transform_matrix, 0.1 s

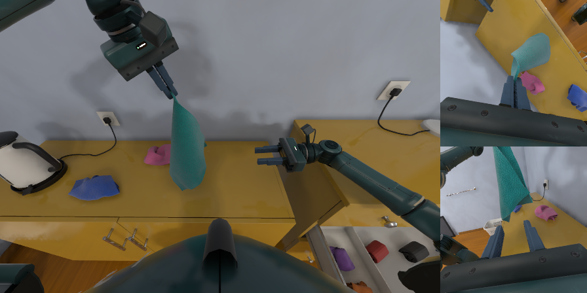R 440 -129 451, 1 100 -9, 100 -1 1, 39. L 445 115 661, 30 -23 -93, -50 79 -36, 3. Base. Head 0 43. Camera 112 0 798, 73 0 -68, 0 -100 0
right matrix: -0.006 1.000 0.010 0.440 0.092 -0.009 0.996 -0.129 0.996 0.007 -0.092 0.451; gripper: 0.039
left matrix: -0.812 -0.499 0.303 0.445 -0.570 0.790 -0.227 0.115 -0.126 -0.357 -0.926 0.661; gripper: 0.003
base: 0.000 0.000 0.000
head: -0.001 0.752

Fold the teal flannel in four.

right matrix: -0.006 1.000 0.002 0.440 0.092 -0.002 0.996 -0.125 0.996 0.006 -0.092 0.453; gripper: 0.036
left matrix: -0.889 -0.373 0.264 0.446 -0.440 0.856 -0.271 0.121 -0.125 -0.357 -0.926 0.662; gripper: 0.000
head: 0.000 0.752
